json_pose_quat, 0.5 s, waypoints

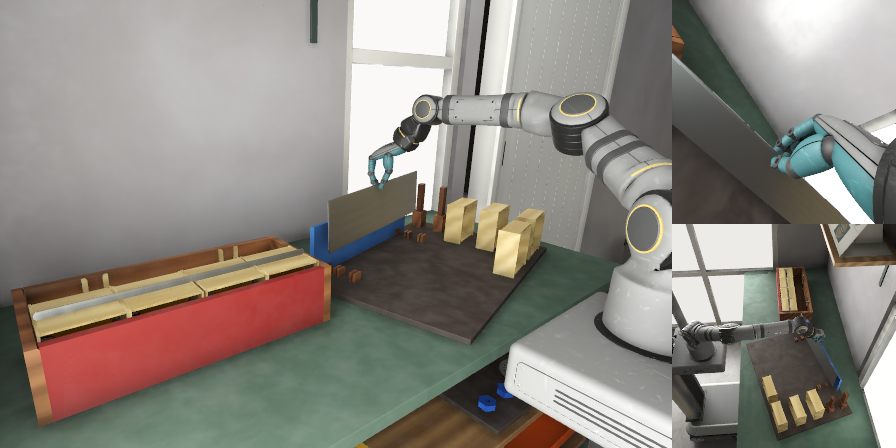R 681 -48 195, 3 1 -100, 96 26 3, 0, tips 13 35 104, 20 45 105, 5 45 104. Base. Camera -89 710 428, 74 -60 -30, -62 -78 2
{"arm": {"position": [0.681, -0.048, 0.195], "rotation": [0.010, 0.607, 0.795, 0.014], "gripper": 0.000, "thumb": [0.013, 0.035, 0.104], "index": [0.020, 0.045, 0.105], "middle": [0.005, 0.045, 0.104]}, "base": [0.000, 0.000, 0.000]}

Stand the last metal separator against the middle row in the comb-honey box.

{"arm": {"position": [0.671, 0.017, 0.265], "rotation": [0.014, 0.639, 0.769, 0.016], "thumb": [0.014, 0.047, 0.099], "index": [0.018, 0.038, 0.102], "middle": [0.004, 0.040, 0.102]}}
